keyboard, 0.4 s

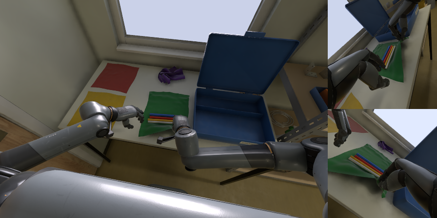R 56 617 299, -5 99 14, 8 -13 99, 0, tips 15 42 123, 24 49 124, 6 50 126, -13 47 121. L -136 600 322, 15 99 2, -77 13 -62, 34, tips 17 -21 124, 26 -72 125, 6 -72 124, -15 -72 121. Base. Head 10 56. Camera 1476, 0 83 56, 100 0 0

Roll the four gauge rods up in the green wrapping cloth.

R> r7 w4 q1 j1 L> d13 f4 s19 i3 q13 l4 x1
